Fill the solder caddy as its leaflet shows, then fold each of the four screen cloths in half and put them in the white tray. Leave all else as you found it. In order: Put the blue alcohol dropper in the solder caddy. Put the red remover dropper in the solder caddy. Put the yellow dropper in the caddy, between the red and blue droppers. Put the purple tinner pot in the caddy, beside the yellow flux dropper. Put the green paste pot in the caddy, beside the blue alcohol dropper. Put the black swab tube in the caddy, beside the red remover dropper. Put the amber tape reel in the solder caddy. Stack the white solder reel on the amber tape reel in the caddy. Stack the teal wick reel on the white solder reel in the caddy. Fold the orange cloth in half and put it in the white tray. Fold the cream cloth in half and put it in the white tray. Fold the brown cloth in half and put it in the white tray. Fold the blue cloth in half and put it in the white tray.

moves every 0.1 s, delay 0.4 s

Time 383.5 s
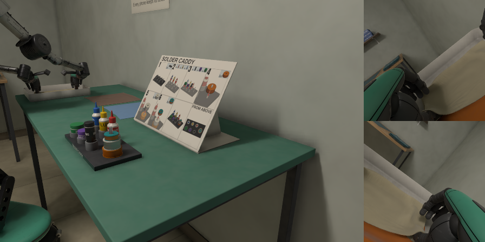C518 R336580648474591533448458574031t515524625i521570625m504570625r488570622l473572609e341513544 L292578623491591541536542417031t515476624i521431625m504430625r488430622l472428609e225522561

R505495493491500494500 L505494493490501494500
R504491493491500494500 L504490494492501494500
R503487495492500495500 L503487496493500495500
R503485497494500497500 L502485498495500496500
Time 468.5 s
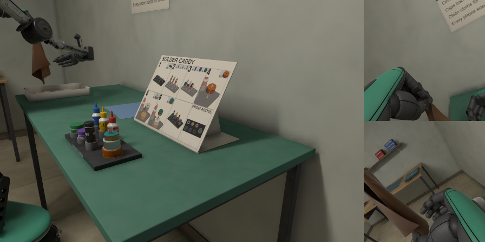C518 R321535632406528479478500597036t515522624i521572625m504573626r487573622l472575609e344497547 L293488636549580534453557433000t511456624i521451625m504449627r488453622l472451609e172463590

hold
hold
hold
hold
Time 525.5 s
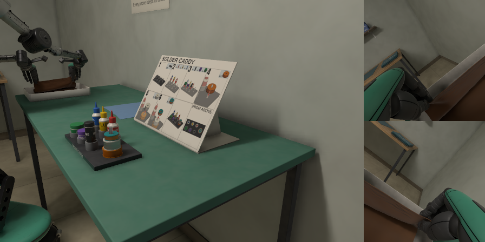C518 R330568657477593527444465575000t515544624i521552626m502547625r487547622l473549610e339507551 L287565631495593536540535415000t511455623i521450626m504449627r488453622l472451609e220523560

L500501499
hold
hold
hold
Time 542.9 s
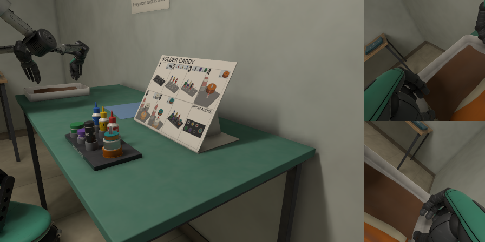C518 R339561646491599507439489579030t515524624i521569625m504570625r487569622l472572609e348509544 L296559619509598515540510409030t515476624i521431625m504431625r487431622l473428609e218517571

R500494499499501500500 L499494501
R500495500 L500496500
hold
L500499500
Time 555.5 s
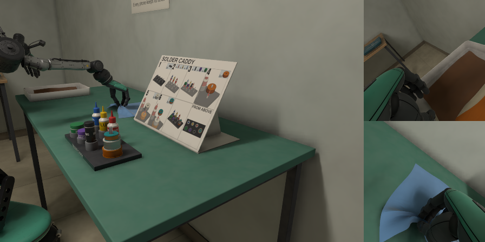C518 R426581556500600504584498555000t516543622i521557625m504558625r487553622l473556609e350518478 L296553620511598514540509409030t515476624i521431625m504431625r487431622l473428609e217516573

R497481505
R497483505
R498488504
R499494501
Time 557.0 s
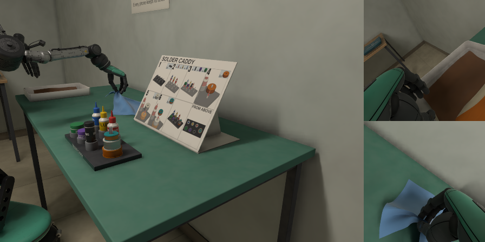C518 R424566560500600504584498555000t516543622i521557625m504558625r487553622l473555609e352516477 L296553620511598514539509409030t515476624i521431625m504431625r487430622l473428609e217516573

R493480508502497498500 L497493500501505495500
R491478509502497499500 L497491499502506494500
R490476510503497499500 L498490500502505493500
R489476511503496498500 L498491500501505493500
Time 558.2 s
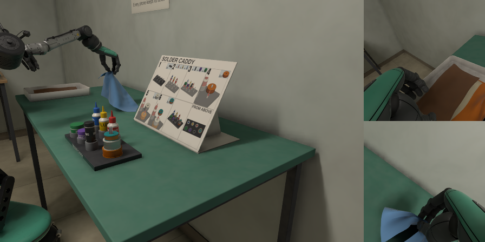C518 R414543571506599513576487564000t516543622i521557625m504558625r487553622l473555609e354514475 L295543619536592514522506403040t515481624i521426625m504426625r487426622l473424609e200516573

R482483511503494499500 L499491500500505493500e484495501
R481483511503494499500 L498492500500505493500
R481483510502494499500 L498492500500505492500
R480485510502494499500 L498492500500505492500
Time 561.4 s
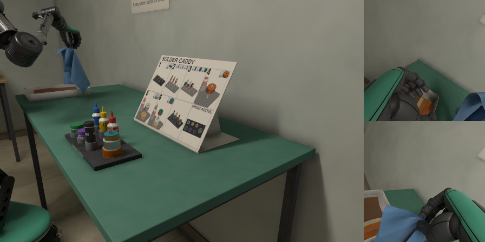C518 R356515603495594533525470592000t518543622i521558625m504558625r487553622l473555609e361514488 L294523619587547483481500402040t515481624i521426625m504426625r487426622l473424609e169506569

R500496500e502495500 L500496500e502502496
R500488500e501489500 L500488500e507504488
R500480500e498483501 L500480499e510502482
R500477500e497480501 L500477499e512498481
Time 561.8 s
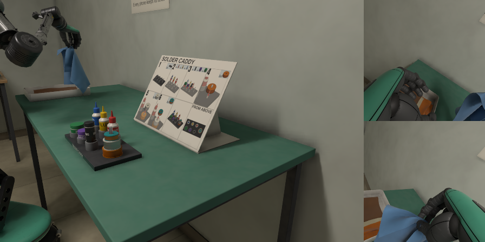C518 R356516603495594533525470592000t518543622i521558625m504558625r487553622l473555609e361514488 L294523619587547483481500402040t515481624i521426625m504426625r487426622l473424609e169506569

R500478500e497480500 L500479500e513496482
R500483500e496482499 L500484500e513496483
R500491500e496490499 L500491500e512502484
Re497498499 Le509506490
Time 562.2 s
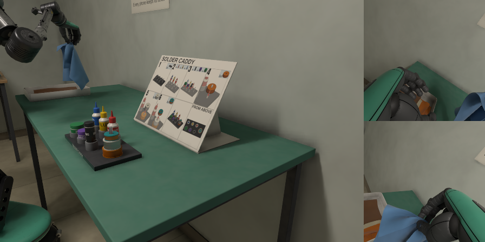C518 R356509603495594533525469592000t518543622i521558625m504558625r487553622l473555609e361510489 L294516618587547483480500402040t515481624i521426625m504426625r487426622l473424609e172507565

hold
hold
hold
hold
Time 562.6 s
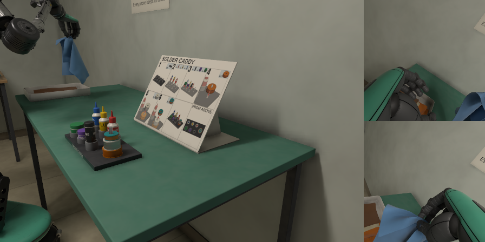C518 R356504603494594533525470592000t518543622i521558625m504558625r487553622l473555609e359503489 L294511618587547483480500402040t515481624i521426625m504426625r487426622l473424609e177506557

L500499500
hold
hold
hold
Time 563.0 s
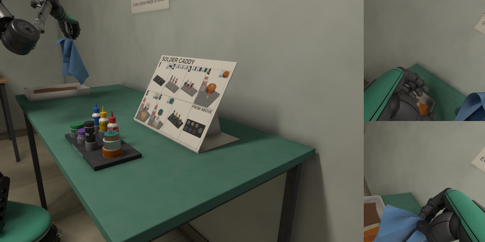C518 R356504603494594533525470592000t518543622i521558625m504558625r487553622l473555609e359503489 L294511618587547483481500402040t515481624i521426625m504426625r487426622l473424609e177507557

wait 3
Li500501500m500501500r500501500
L501500500499500499500t500497500r500502500l500502500
L501500500498500499500t501491499i500505499m500502499
R499500501500499500500 L502501500497500497500t500498500i500501500m500501500
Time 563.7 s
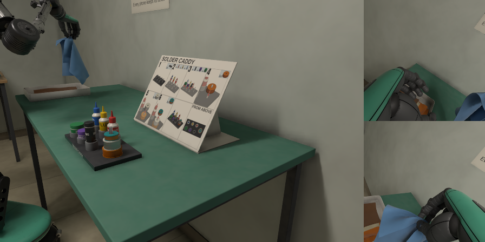C518 R356504603494594533525470592000t518543622i521558625m504558625r487553622l473555609e359503489 L294511618587547483481500402040t515481624i521426625m504426625r487426622l473424609e178507557

R499500502 L503502499495500495500t500493499i500504500m500503500
R498499502 L505503499493500493500t499504501i500499501m500500501
R498499502500499500500 L506503498491499492500i500499500
R498499503 L506504498491499491500m500499500
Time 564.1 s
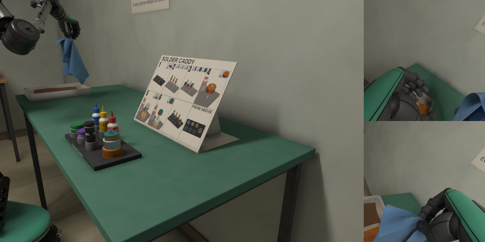C518 R356504603495594533525470592000t518543622i521558625m504558625r487553622l473555609e359503489 L294511618587546482481499402036t515478624i521427625m504427625r487427622l472425609e178507557

R498499503500499500500 L507505498490500491500
R497499503500499500500 L507505498490500491500
R497499503500499500500 L507504498490500490500
R498499503500499500500 L507505498490500490500
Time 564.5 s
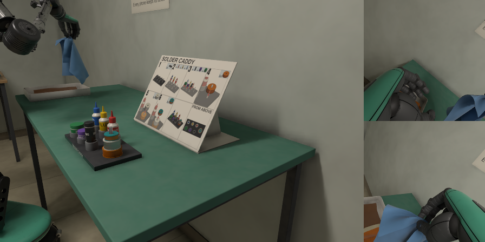C518 R355503604494594533524470592000t518543622i521558625m504558625r487553622l473555609e360503490 L296511618591535479480491402034t515477624i521429626m504428626r487427622l472425609e179508556

R498499502500499500500 L507504498490500490500
R498500502500499500500 L508504497490500491500
R498500503500499500500 L508505497490500491500
R498499503500499500500 L508505497490500490500
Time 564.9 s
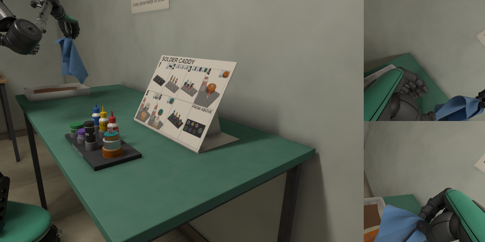C518 R354503605494594533523470592000t518543622i521558625m504558625r487553622l473555609e360503492 L300513617595516474478478405036t515479625i521428625m504428625r487427622l472425609e181509556

R497499503500499500500 L507504498489499490500
R497499503500499500500 L507504498489499491500
R498499503500499500500 L507505498490500491500
R498499502500499500500 L508505498490500490500
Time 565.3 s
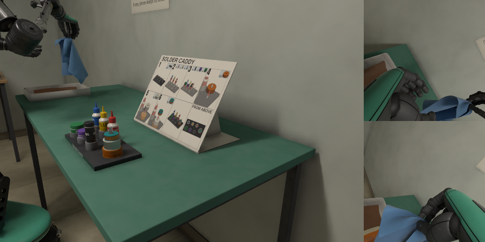C518 R353503606493594532521470593000t518543622i521558625m504558625r487553622l473555609e361503493 L304515615596499473474468409036t515479625i521428625m504428625r487427622l472425609e182509556

R498499502500499500500 L508505497490500490500
R498499503501499500500 L508504496490500490500
R498499503501499500500 L508504497490499491500
R498500503500499500500 L508504497490499491500
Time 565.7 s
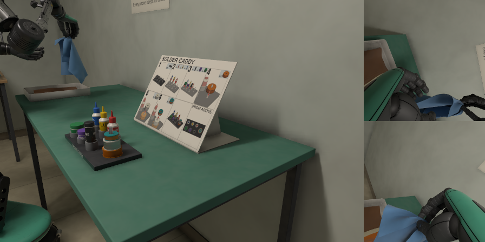C518 R352503607493594532520470593000t518543622i521558625m504558625r487553622l473555609e361503494 L306516615595483475470459414036t515479625i521428625m504428625r487427622l472425609e186511555

R497500503 L508505497490500490500
R497499503500499500500 L508505497490500490500
R498499503500498500500 L509504497490500491500
R498499502 L509504497490500491500
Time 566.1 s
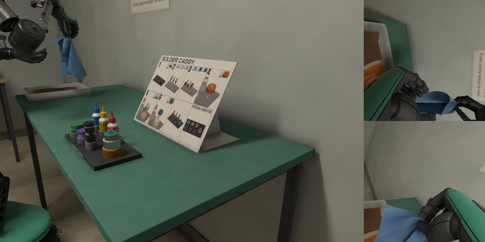C518 R351503609492594533519469593000t518543622i521558625m504558625r487553622l473555609e361503496 L310517613591464480463450422036t515479625i521428625m504428625r487427622l472425609e197517545

R498499502500499500500 L508504497490500490500
R498499503 L508504496490500491500
R498499503500499500500 L508504496491500492500
R498499502 L506503498492499493500
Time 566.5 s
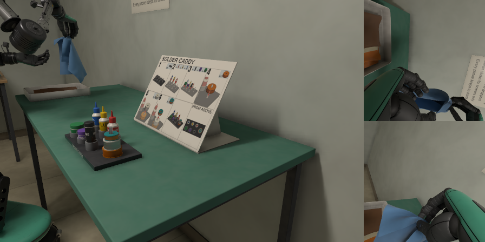C518 R350503610492594532517470594000t518543622i521558625m504558625r487553622l473555609e362502497 L314519613585449486455445430036t515479625i521428625m504428625r487428622l472425609e206519539

R498500501500499500500 L505502498494499494500
R499500501 L503501498496500496500e504500500
L502500499
L501500500499500499500
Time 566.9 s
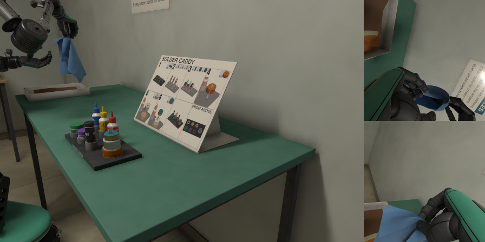C518 R349502611491594532516470594000t518543622i521558625m504558625r487553622l473555609e362502498 L317520611577437494448442438036t515479625i521428625m504428625r487427622l472425609e214519535

hold
L500500500
hold
hold
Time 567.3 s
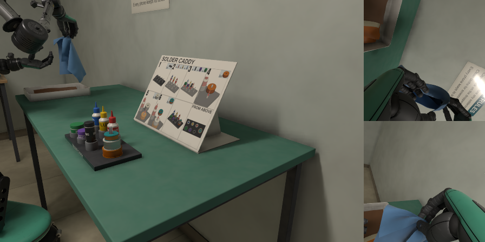C518 R349503612491594532515470594000t518543622i521558625m504558625r487553622l473555609e362502499 L318520611574433498445442440036t515479625i521428625m504428625r487427622l472425609e215519534

hold
hold
hold
hold
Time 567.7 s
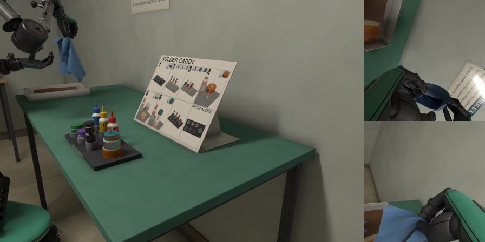C518 R349503612491594532515470594000t518543622i521558625m504558625r487553622l473555609e362502499 L318520611573432498445442441036t515479625i521428625m504428625r487427622l472425609e215519534

hold
hold
hold
hold
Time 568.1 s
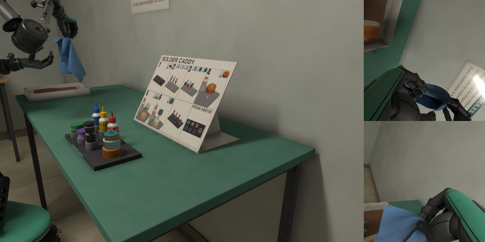C518 R349503612491594532515470594000t518543622i521558625m504558625r487553622l473555609e362502499 L318520611573432498445442441036t515479625i521428625m504428625r487428622l472425609e215519534

hold
hold
hold
hold
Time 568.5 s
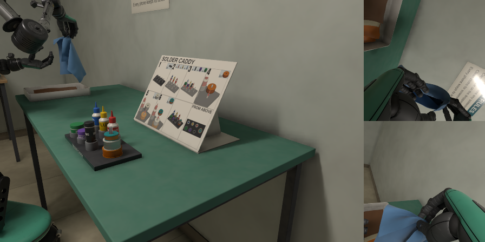C518 R349503612491594532515470594000t518543622i521558625m504558625r487553622l473555609e362502499 L318520611573432498445442441036t515479625i521428625m504428625r487427622l472425609e215519534

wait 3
L501498500t500498500i500501500m500502500r500502500l500501500
L503497500t501495499m500501500l500502500
L507494500t501491498i500504499m500502499
L511491500t500499500i500501500m500501500e499499509
L515487500500501501500t500503500e498499513
L517486500e501498512
L518484499t500502500e506498509
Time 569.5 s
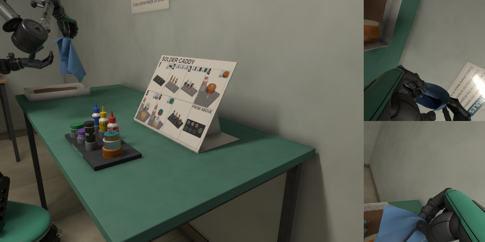C518 R349503612491594532515470594000t518543622i521558625m504558625r487553622l473555609e362502499 L319520611573432498445442441032t515476624i521429625m504429625r487429622l472427609e216519535

L518483499e505497510
L516485499e503498512
L512489500e502498510
L507493500
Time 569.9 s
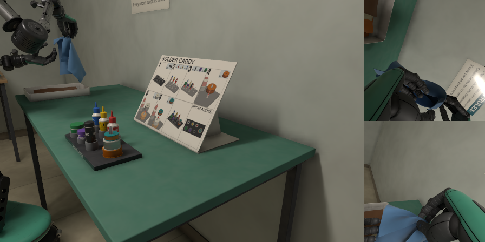C518 R349503612491594532515470594000t518543622i521558625m504558625r487553622l473555609e362502499 L325514611574433498445441441032t515477624i521429625m504430625r487429622l472427609e217518540

L504494500
hold
hold
hold
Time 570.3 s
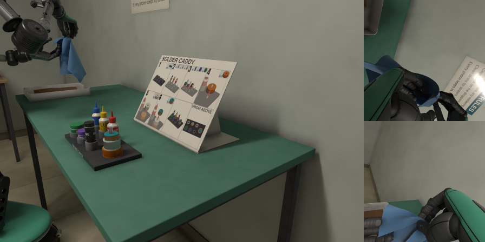C518 R349503612491594532515470594000t518543622i521558625m504558625r487553622l473555609e362502499 L332509611574433498445441441032t515477624i521429625m504430625r487429622l472427609e218517543

L500500500
hold
hold
L500500500t500496500i500504500m500505500r500506500l500504500
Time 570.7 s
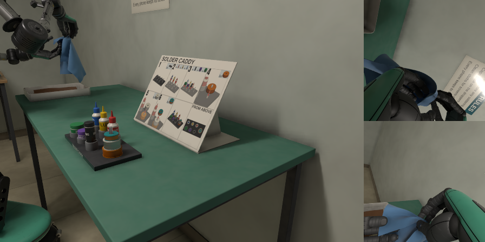C518 R349503612491594532515470594000t518543622i521558625m504558625r487553622l473555609e362502499 L332508611574433498445441441032t515477624i521429625m504430625r487429622l472427609e218517544

hold
Li500505500m500505500r500506500l500505500
Lt500497500i500505500m500505500r500506500l500505500
Lt500497500i500505500m500505500r500506500l500506500
Li500505500m500505500r500506500l500506500
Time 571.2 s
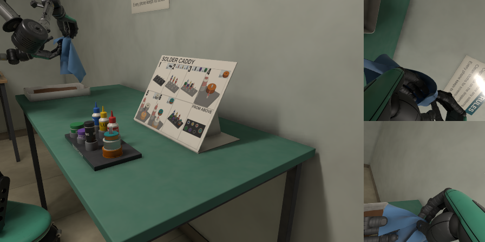C518 R349503612491594532515470594000t518543622i521558625m504558625r487553622l473555609e362502499 L332508611574433498445441441028t515475624i521431625m504432625r487432622l472429610e218517544

Lt500497500i500505500m500505500r500506500l500506500
Lt500497500i500505500m500505500r500506500l500506500
Lt500496500i500505500m500505500r500506500l500506500
Lt500496500i500505500m500505500r500506499l500506500
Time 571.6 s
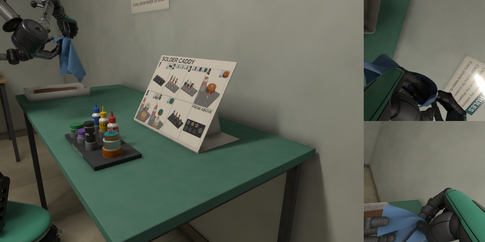C518 R349503612491594532515470594000t518543622i521558625m504558625r487553622l473555609e362502499 L332508611574433498445441441018t515471624i521437625m504438625r487440622l472436610e218517544

Lt500496500i500505500m500505500r500506499l501506500
Lt499496500i500506500m500505500r500505500l501506500
Lt499496501i500506500m500505500l501505499
Lt500496501i500506499m500505500
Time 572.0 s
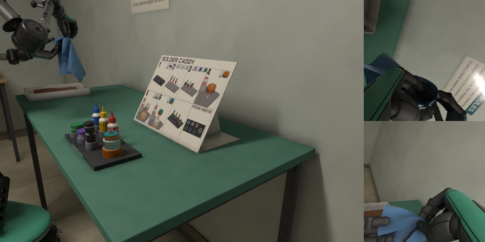C518 R349503612491594532515470594000t518543622i521558625m504558625r487553622l473555609e362502499 L332508611574433498445441441010t515468624i521443625m504444625r487446622l472442610e218517544

Lt500494500i500505498
Lt500491499
Li499502500
Lt502482494i498508497m501506497
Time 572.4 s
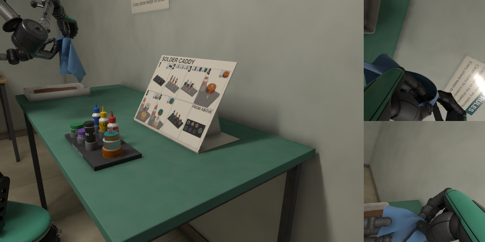C518 R349503612491594532515470594000t518543622i521558625m504558625r487553622l473555609e362502499 L332508611574433498445441441000t515464625i521449626m504450626r487453622l473451609e218517544

Lt503470486i497516493m501510494
Lt505460479i497521490m501512493
hold
Lt504463480i493517491
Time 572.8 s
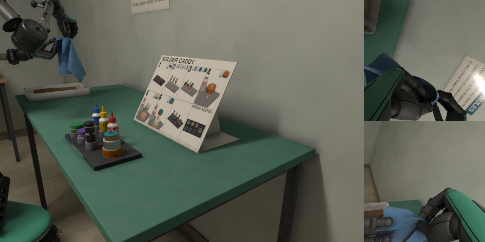C518 R349503612491594532515470594000t518543622i521558625m504558625r487553622l473555609e362502499 L332508611574433498445441441000t515462626i522449626m504451627r487453622l473451609e218517544

Li495519490
hold
Li496521490
hold
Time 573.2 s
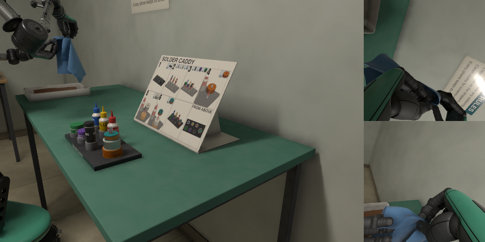C518 R349503612491594532515470594000t518543622i521558625m504558625r487553622l473555609e362502499 L332508611574433498445441441000t515459625i524451625m505453625r487453622l473451609e218517544

hold
hold
Lt505465481
hold
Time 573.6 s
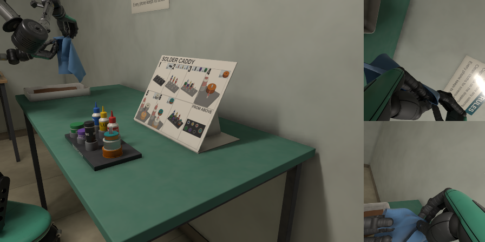C518 R349503612491594532515470594000t518543622i521558625m504558625r487553622l473555609e362502499 L332508611574433498445441441000t514458624i522449626m506452626r487453622l473451609e218517544

hold
hold
hold
hold
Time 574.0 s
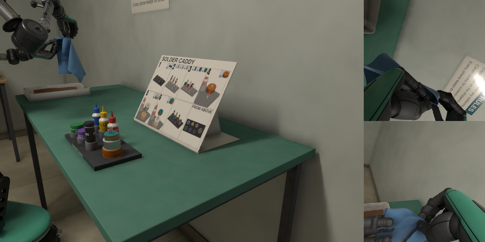C518 R349503612491594532515470594000t518543622i521558625m504558625r487553622l473555609e362502499 L332508611574433498445441441000t514458624i522450626m506453626r487453622l473451609e218517544

hold
hold
R499498500t501525487i499483493m500492497l500501500 L500497500
R499496500t499512495i499491497m500496499r500503500l500503500 L500495500
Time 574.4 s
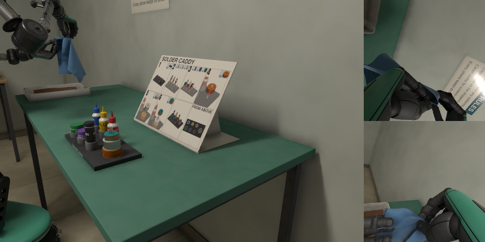C518 R349503612491594532515470594000t518543622i521558625m504558625r487553622l473555609e362502499 L332508611574433498445441441000t514458624i522450626m506453626r487453622l473451609e218517544

R500493500t498495500i499500499m500502500r500508500l500507500 L500493500
R500492500t497491502i499502500m500502500r500507500 L500491500
R500491500t497485502i500507500m500507500r500509500l500508500 L500489500
R500491500t498490502i500505501m500503501r500503500l500504500 L499488500
R500490500t500491500i500507500m500507500r500507500l500507500 L499488500
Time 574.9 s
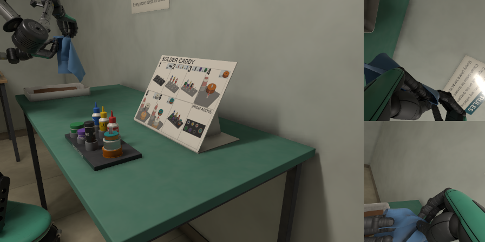C518 R349502612491594532515470594000t518543623i521558625m504558625r487555622l473557609e362502499 L332506611574433498445441441000t514458624i522450626m506453626r487453622l473451609e218517544

R500490500t500498500i500502500m500502500r500502500l500503500 L500488500
R500491499t500494500i500506500m500507500r500507500l500507500 L500489500
R500491499t500498500i500502500m500502500r500502500l500503500 L500490500
R500493500t500493500i500507500m500507500r500507500l500507500 L500492500
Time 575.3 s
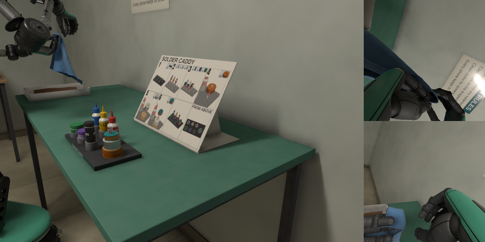C518 R349497612491594532515469594020t515529625i521564625m504564625r487564622l472566609e364501501 L332501611574433498445441441000t514458624i522450626m506453625r487453622l473451609e215517547

R500495500t500494500i500506500m500506500r500506500l500506500 L500494500
L500496500
hold
hold
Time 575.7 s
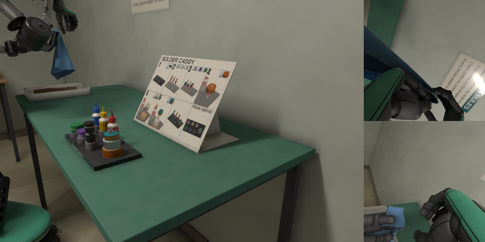C518 R349494612491594532515469594028t515525624i521568625m504569625r487569622l472571609e364500502 L332497611574433498445441441000t514458624i522450626m506453625r487453622l473451609e214516549

hold
hold
hold
hold
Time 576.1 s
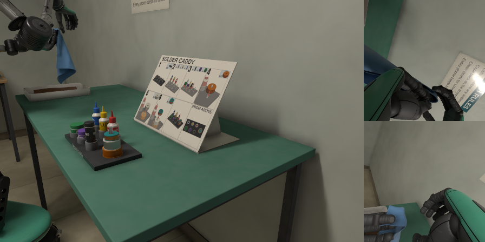C518 R349493612491594532515469594040t514520624i521574625m504575625r487575622l472577609e365500503 L332496611574433498445441441000t514458624i522450626m506453625r487453622l473451609e213516550

hold
hold
hold
hold
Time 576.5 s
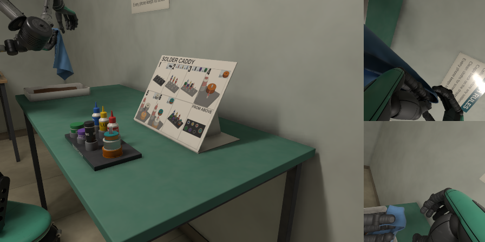C518 R349493612491594532515469594040t514520624i521574625m504575625r487575622l472577609e365500503 L332496611574433498445441441000t514458624i522450626m506453625r487453622l473451609e213516550

hold
hold
hold
hold
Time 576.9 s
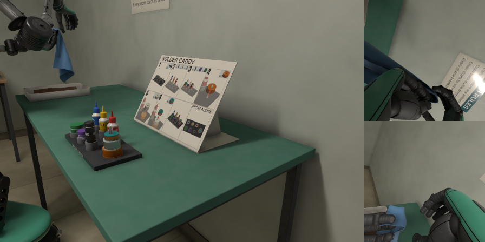C518 R349493612491594532515470594040t514520624i521574625m504575625r487575622l472577609e365500503 L332496611574433498445441441000t514458624i522450626m506453625r487453622l473451609e213516550

hold
hold
hold
hold
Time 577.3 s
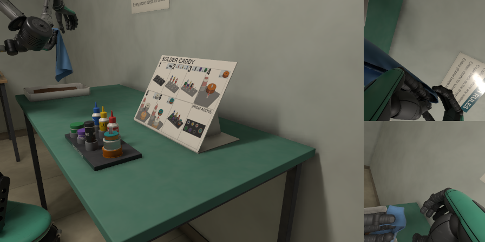C518 R349493612491594532515470594040t514520624i521574625m504575625r487575622l472577609e365500503 L332496611574433498445441441000t514458624i522450626m506453625r487453622l473451609e213516550

hold
hold
hold
hold
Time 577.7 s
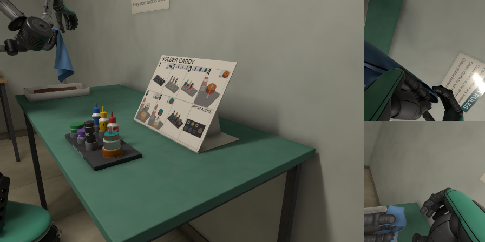C518 R349493612491594532515469594040t514519624i521574625m504575625r487575622l472577609e365500503 L332496611574433498445441441000t514458624i522450626m506453625r487453622l473451609e213516550

hold
hold
hold
hold
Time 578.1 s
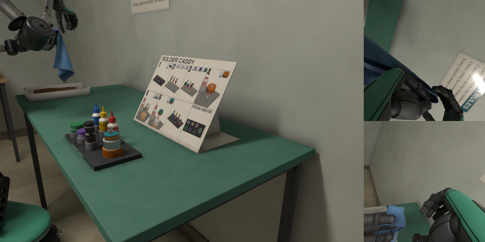C518 R349493612491594532515469594040t514519624i521574625m504575625r487575622l472577609e365500503 L332496611574433498445441441000t514458624i522450626m506453625r487453622l473451609e213516550

hold
hold
hold
hold
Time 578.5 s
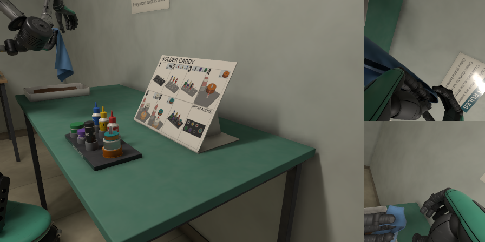C518 R349493612491594532515469594040t514520624i521574625m504575625r487575622l472577609e365500503 L332496611574433498445441441000t514458624i522450626m506453625r487453622l473451609e213516550

hold
hold
hold
hold
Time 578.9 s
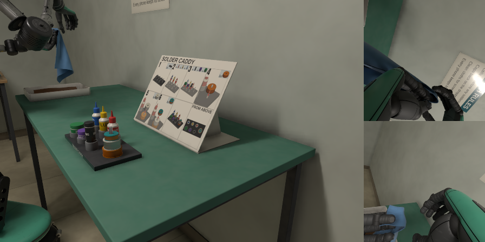C518 R349493612491594532515469594040t514520624i521574625m504575625r487575622l472577609e365500503 L332496611574433498445441441000t514458624i522450626m506453625r487453622l473451609e213516550

hold
hold
hold
hold
